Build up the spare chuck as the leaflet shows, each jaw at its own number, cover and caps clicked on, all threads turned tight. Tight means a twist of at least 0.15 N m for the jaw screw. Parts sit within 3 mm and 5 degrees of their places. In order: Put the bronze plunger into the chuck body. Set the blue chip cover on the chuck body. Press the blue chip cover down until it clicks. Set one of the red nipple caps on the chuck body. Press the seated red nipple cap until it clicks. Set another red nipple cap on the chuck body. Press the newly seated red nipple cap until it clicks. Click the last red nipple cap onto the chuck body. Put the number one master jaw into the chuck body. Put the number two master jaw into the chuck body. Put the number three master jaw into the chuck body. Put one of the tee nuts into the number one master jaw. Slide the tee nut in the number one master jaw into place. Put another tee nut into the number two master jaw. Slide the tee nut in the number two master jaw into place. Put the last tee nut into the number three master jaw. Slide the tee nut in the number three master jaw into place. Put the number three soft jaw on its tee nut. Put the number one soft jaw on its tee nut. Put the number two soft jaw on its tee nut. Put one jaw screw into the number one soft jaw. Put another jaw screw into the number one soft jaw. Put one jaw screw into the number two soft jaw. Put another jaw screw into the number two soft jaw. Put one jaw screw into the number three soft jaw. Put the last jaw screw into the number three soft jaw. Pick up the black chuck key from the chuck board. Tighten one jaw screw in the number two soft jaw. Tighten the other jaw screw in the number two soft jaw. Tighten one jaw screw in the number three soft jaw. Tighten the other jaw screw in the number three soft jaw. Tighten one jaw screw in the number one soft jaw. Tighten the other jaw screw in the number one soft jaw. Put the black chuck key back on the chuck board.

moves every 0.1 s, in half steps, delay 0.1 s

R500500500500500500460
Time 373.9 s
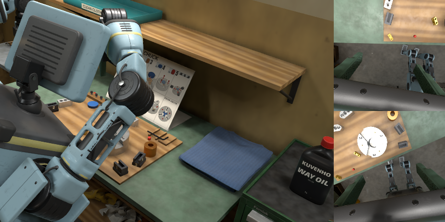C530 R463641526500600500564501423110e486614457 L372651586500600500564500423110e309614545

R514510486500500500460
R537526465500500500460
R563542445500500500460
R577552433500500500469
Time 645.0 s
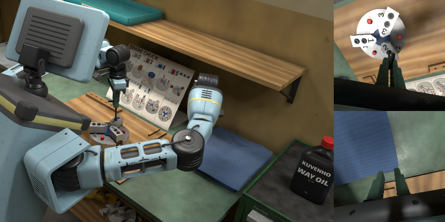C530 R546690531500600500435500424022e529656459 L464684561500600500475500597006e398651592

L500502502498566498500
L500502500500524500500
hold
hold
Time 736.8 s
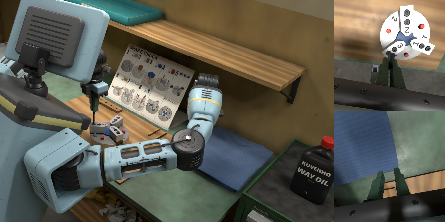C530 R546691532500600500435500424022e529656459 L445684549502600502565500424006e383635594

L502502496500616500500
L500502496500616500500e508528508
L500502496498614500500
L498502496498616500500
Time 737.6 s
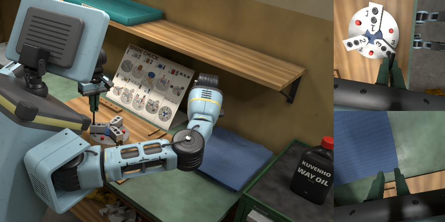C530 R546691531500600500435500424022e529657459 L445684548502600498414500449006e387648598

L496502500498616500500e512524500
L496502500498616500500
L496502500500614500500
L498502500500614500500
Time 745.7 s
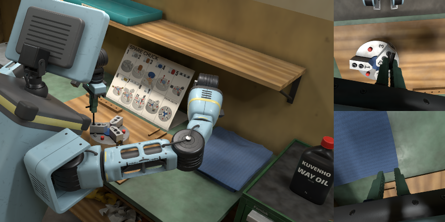C530 R547691531500600500435500424022e529657459 L444685549498600498448500585006e387648597

L498502502500558500500e500500500
L498502502500558500500
L500502502500558500500e496488498
L500502502500558500500
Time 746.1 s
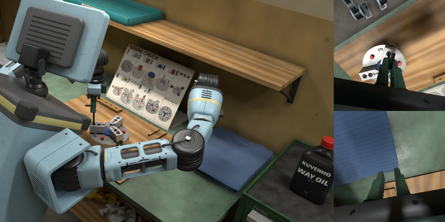C530 R547690531500600500435500424022e529656459 L444685549497600500489500599006e388647597

L500502502500558500500e502502500
L500502502500558500500
L500502502500554500500
R500500500 L500500500500500500500
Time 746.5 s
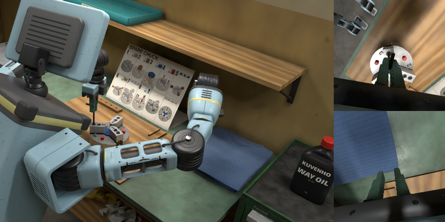C530 R546690531500600500435500424022e529656459 L444685549497600501532500595006e388646597

hold
hold
hold
hold
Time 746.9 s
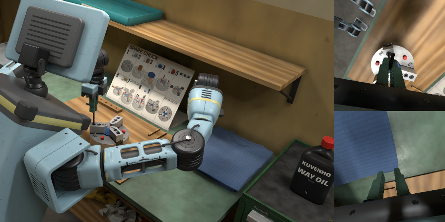C530 R546690531500600500435500424022e529656459 L444685549497600501532500595006e388647597

L500498500
L500488500500498500500
L500478500500494498500e496482496
L500478500500484498500e494480496
L500484500500468500500e496482496
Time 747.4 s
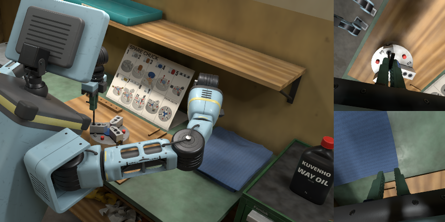C530 R547690531500600500435500424022e529656459 L444682549497600501529499596006e388645596

L510494496500434502500e502480492
L520498492500402500500e506472486
L524500490500388500500e506472486
L526498490500384500500e506470484
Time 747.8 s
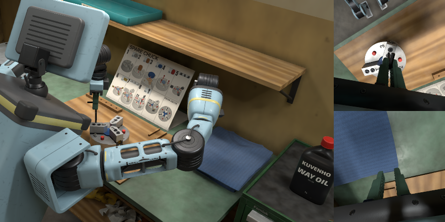C530 R547690531500600500435500424022e529656459 L447681548497600499473500596006e388641594

L526500490500384500500e506468482
L526500492500384500500e506470482
L526500492500384500500e508470480
L526502492500384500500e506468478
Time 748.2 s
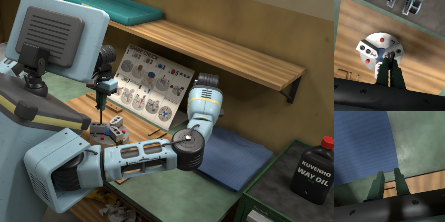C530 R546690531500600500435500424022e529656459 L452681546499600497409500541006e389634591

L528500493500384500500e508468476
L528498493500384500500e508466474
L528500493500384500500e507466472
L526500494500384500500e509466468
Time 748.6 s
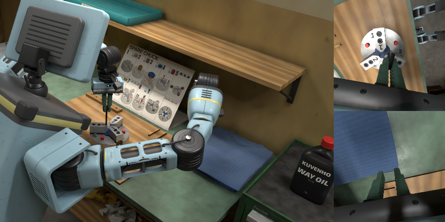C530 R546690531500600500435500424022e529656459 L458681544501600497410500456006e391627585

L526500496500382500500e509466466
L526500496500384500500e511466462
L526500498500384500500e513468460
L524500498500384500500e513468458
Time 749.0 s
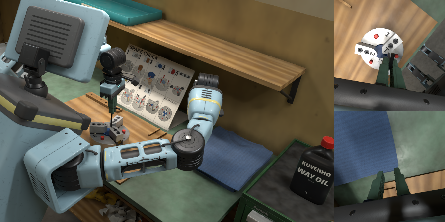C530 R546690531500600500435500424022e529656459 L464681543503600499476500403006e393619578

L524500496500384500500e513468454
L524500496500384500500e515472452
L522500496502384500500e517476450
L520500498502384500500e515476448
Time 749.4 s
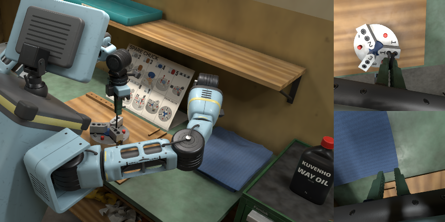C530 R546690531500600500435500424022e529656459 L469681543502600502559500419006e396613568

L512500500500384500500e509482462
L502498500500388498500e506494486
L498502500500408498500e504508510
L498504500500432500500e504518520
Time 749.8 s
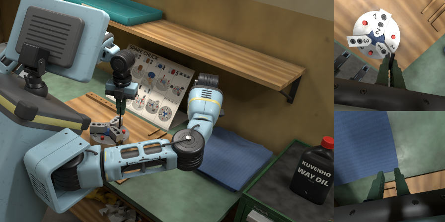C530 R546690531500600500435500424022e529656459 L471681542501600503599500490006e399609560

L498502502500462500500
hold
L500498500500498500500
hold
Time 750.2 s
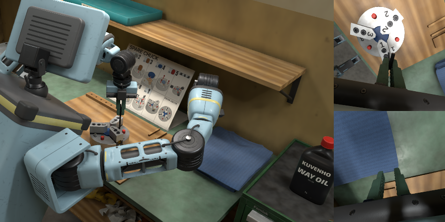C530 R547690531500600500435500424022e529656459 L471681542500600503599499514006e399611563

L498502500
L488502500500498500500e494506518
L478502500500496500500e489510530
L480502500e488510526
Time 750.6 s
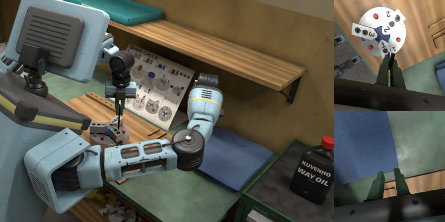C530 R547690531500600500435500424022e529656459 L470682542500600504599500515006e399612564

L488502500498496502500e494510516
Le500510512
L500502500
L500506500e504512512
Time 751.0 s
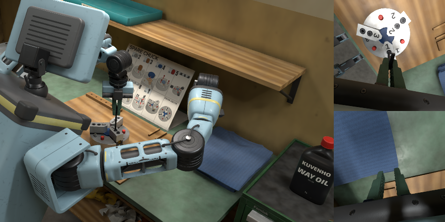C530 R547690531500600500435500424022e529656459 L467682542499600503599501517006e397614568

L500508500500502500500e504518516
L502506500500512500500e504522520
L502504498500520500500e506526522
L500504500500516500500
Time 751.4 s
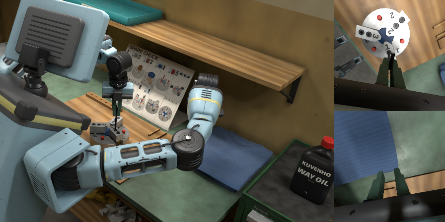C530 R546690531500600500435500424022e529656459 L467683542499600503599501512006e398617571

L500504500
hold
hold
L500502500500494500500e500506506
L500500500500490500500e500510508
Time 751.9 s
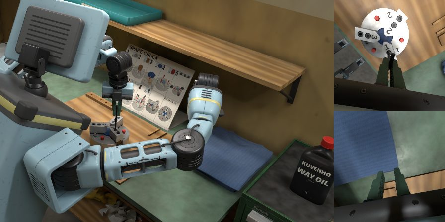C530 R546690531500600500435500424022e529656459 L467683542499600503600501507006e399619573

L500500502500488500500e502510508
L500500502500490500500
L502502500500498500500e504512508
L502502500500506500500e506520512
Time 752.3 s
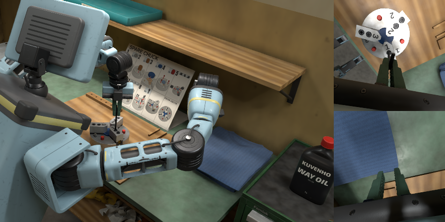C530 R547690531500600500435500424022e529656459 L467683543499600503599501515006e399621575

L502500502500508500500e504518512
L500500502500506500500e502514510
L500500500500496498500e500506506
L500502500500488500500
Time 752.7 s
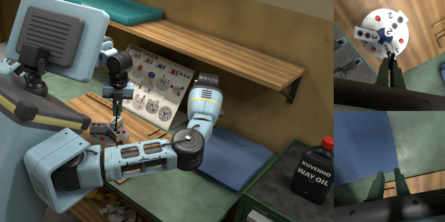C530 R547690531500600500435500424022e529656459 L468683543499600503599500510006e400625577

L500502500500500500500
L500502498500516500500
L500500500500516500500
L500500500
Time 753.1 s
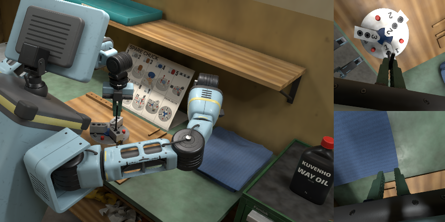C530 R546690531500600500435500424022e529656459 L468683543500600503600500509006e400626578

hold
hold
L502500500502548500500
L502502498500596498500e504524514
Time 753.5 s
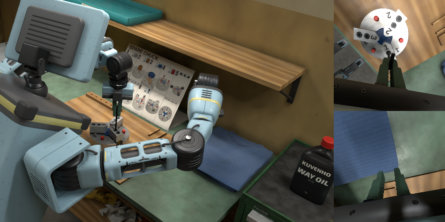C530 R546690531500600500435500424022e529656459 L468683543500600503600500502006e400626578

L502502498500614500500
L504502498500614500500
L504502498498614500500e506528514
L502502498498614500500
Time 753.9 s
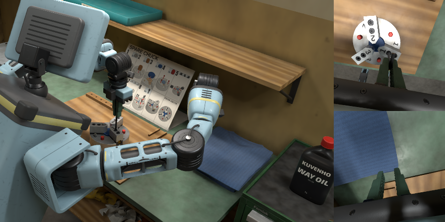C530 R546690531500600500435500424022e529656459 L468683542502600502568500427006e402632581

L500502496500616498500
L500502496500614498500e506528510
L500502496500616500500
L500502496500616500500e508526506
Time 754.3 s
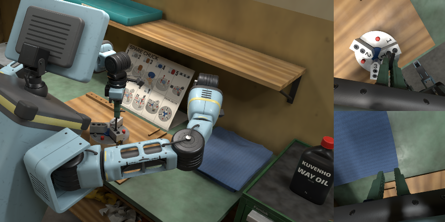C530 R546690531500600500435500424022e529656459 L468684542503600500488500401006e403638584

L500502496500614500500
L498502498500614500500e508524504
L498504498500616500500
L496504498500616500500e508524502
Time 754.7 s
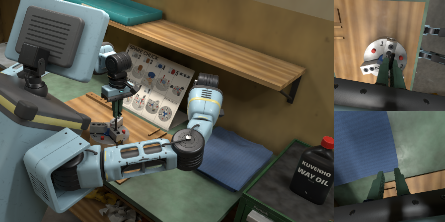C530 R546690531500600500435500424022e529656459 L468684541502600497417500444006e405644585

L496502500500616500500
L496502500500614500500e508520500
L498502502500614500500
L498502502500616500500e504512500
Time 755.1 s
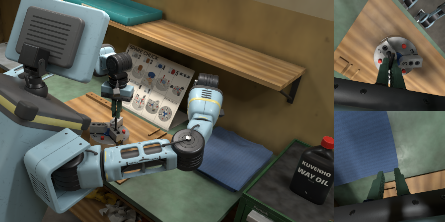C530 R546690531500600500435500424022e529656459 L467684541499600497404500528006e406649585

L498502502498614500500
L498502504500614500500
L498502504500616498500
L500502504500614498500e502508500
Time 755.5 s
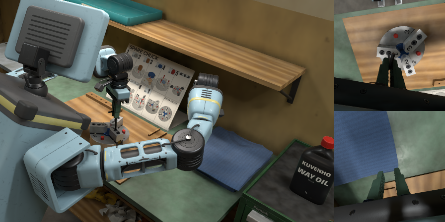C530 R546690531500600500435500424022e529656459 L467684542497600499458500591006e408652584

L502502504500616500500
L502502504500608500500
L502502502500568500500
hold
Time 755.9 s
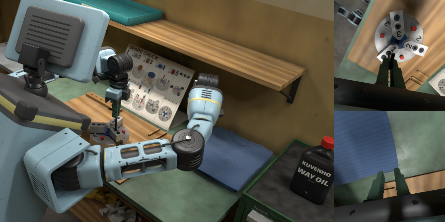C530 R546690531500600500435500424022e529656459 L467684543497600501536500593006e409655584

hold
hold
L500494500e496486500
L498488500500494498500e492478502
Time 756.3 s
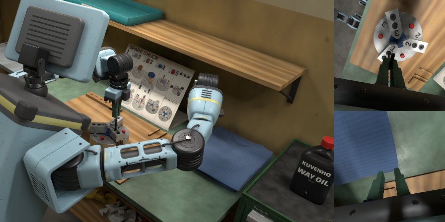C530 R546690531500600500435500424022e529656459 L467684543497600501540500592006e409655584

L498486500500482498500e494478500
L498490500500468500500
L500494498500434500500
L500498496500400500500
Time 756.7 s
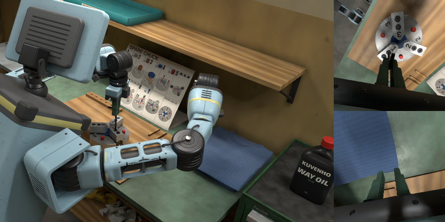C530 R546690531500600500435500424022e529657459 L466682542497600501522500598006e408651584

L500500496500384500500e492484502
L500500498500380500500
L502500496500380500500e490482502
L502502496498382500500
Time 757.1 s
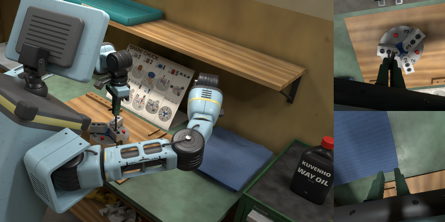C530 R546690531500600500435500424022e529656459 L467682542498600498440500580006e407648584

L504498498500382500500e488480502
L504500498500380502500
L504500498500382500500e490474498
L502500500500382500500
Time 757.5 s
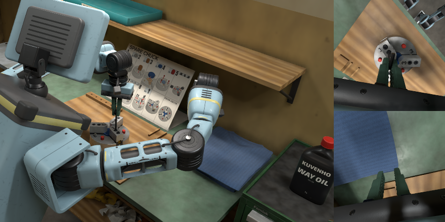C530 R546690531500600500435500424022e529656459 L467682541500600497400500503006e405644584

L502500502500382500500
L504500502498380500500e490474496
L504500502498380500500
L502500502500380500500e488468492
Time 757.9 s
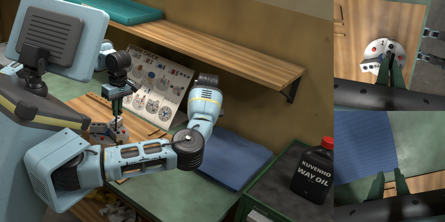C530 R546690532500600500435500424022e529656459 L468682541503600498436500423006e403639584

L500500502500382500500
L500498504500380500500e494468486
L500500504500380500500
L500500504500382500500e494468484
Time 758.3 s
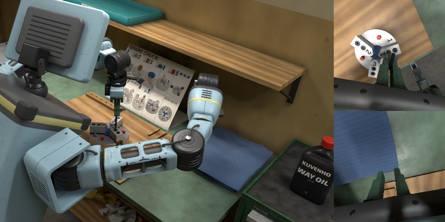C530 R546690531500600500435500424022e529656459 L468682542503600501520500402006e401632582

L498500502498382500500
L498500502500380500500e492466480
L498502502500380500500
L496500502500386500500
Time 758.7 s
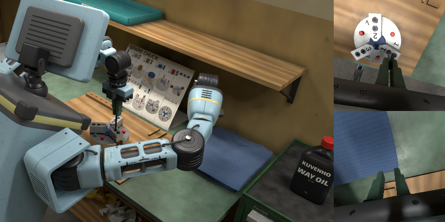C530 R546690531500600500435500424022e529656459 L468682542502600503589500454006e400625578

L496500502500406500500e500494496
L498504500500430500500e506518510
L500508500500464500500e508528516
L500508500e506522512
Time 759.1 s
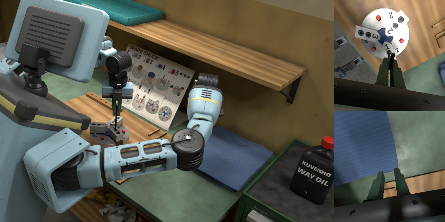C530 R546690531500600500435500424022e529656459 L467683542500600503599500515006e400624577

L500504500500506500500
L500502500500512500500
L500502500500510500500
hold
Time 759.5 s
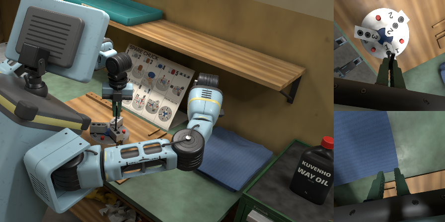C530 R546690531500600500435500424022e529656459 L467684543500600503599500511006e401627578

hold
L502502500500548500500
L504502500500598500500
L504502498498614500500e506530516
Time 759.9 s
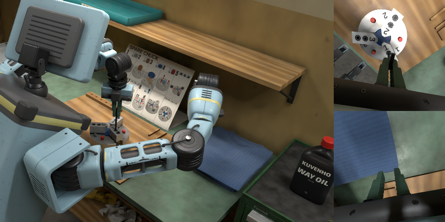C530 R546690531500600500435500424022e529656459 L468684543501600504599500486006e401629579

L504502498498616500500
L502502496500616500500
L502502496500616500500e508526508
L502502496500616500500
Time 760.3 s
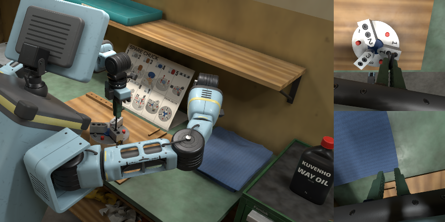C530 R546690531500600500435500424022e529656459 L468684542503600502553500415006e402636583

L500502496500616500500
L498502496500616500500e506526508
L498502496500616500500
L498502496500616500500
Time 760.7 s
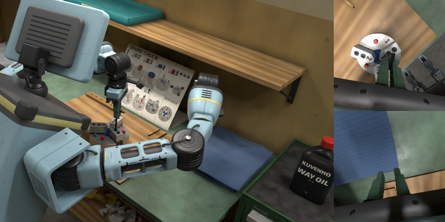C530 R547690531500600500435500424022e529656459 L468684542503600499469500405006e404641584

L498502496500616500500e508522502
L498502498500616500500
L496502498500616500500
L496502500500616500500e506520502
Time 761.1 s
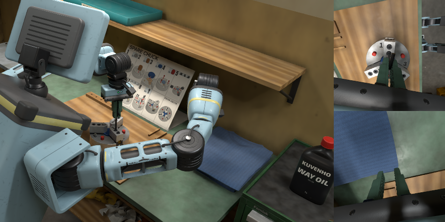C530 R546690531500600500435500424022e529656459 L468684541502600497407501462006e405646585

L498502500500614500500
L498502500500616500500
L498502502500616500500e510514496
L498502502500616500500
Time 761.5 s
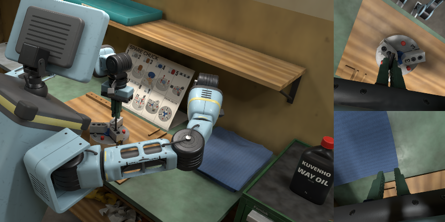C530 R546690531500600500435500424022e529656459 L467684541499600497411500546006e407651585

L498502502500616500500
L498502504500618500500e506512498
L500504504500616500500
L500504504500616500500
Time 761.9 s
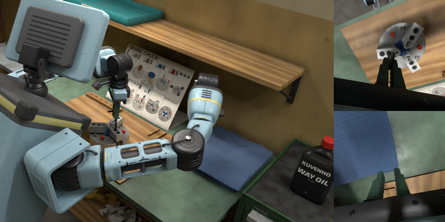C530 R546690531500600500435500424022e529656459 L467684542497600499479500598006e409654584

L500502504500608500500e502510500
L500502502500568500500
L500502500500524500500
hold
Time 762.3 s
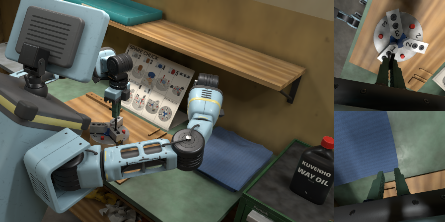C530 R546690531500600500435500424022e529656459 L467685542497600501540500592006e409656584

L500502500500500500500
L500500500
L500494500500498500500e498486498
L500488500500494500500e496476498
L500486500500482500500
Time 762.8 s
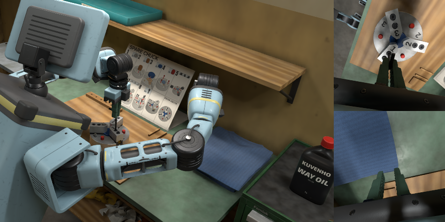C530 R547690531500600500435500424022e529656459 L467684543497600501540500591006e409655584

L500490500500466500500
L500494498500432500500
L500498496500400500500e496486500
L500500496500386500500
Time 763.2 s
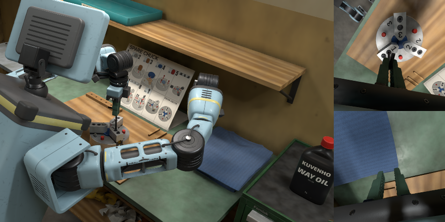C530 R547690531500600500435500424022e529656459 L467682542497600500512500599006e409652584

L500500496500380500500e488480504
L500502498500380500500
L502498498500382500500
L504500496498380502500e492482500
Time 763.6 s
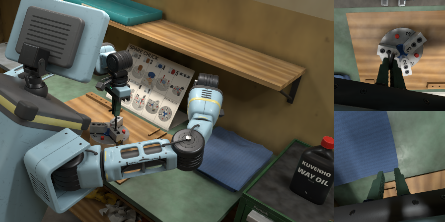C530 R546690531500600500435500424022e529656459 L467682542498600498431500573006e407648584

L504500498500380502500
L504500500500382500500
L504500500500382500500e488476500
L502500500500382500500
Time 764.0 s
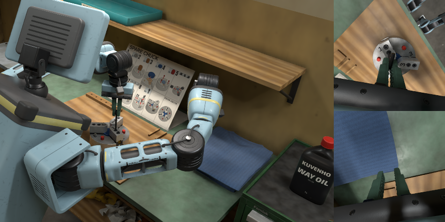C530 R547690531500600500435500424022e529656459 L468682541500600497400500492006e405645584

L502500502500382500500
L502500502500380502500e492474494
L502500502500380502500
L502500502500382500500e492468490
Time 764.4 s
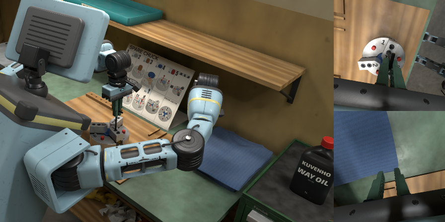C530 R546690531500600500435500424022e529656459 L468682541502600498444500417006e403639584

L502500504500382500500
L500498504500380500500e492466486
L498500504500380500500
L498500502500380500500
